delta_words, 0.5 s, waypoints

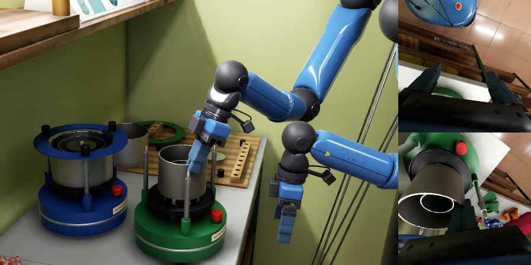R 11 491 1052, -34 93 -16, 43 0 -90, 4. L 225 619 1022, -6 100 0, -8 0 -100, 94. Base. Camera 719, 2 36 93, 100 -5 0

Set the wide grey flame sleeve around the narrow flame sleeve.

R down 10 near 1 tipaway 0 close 4 L right 0
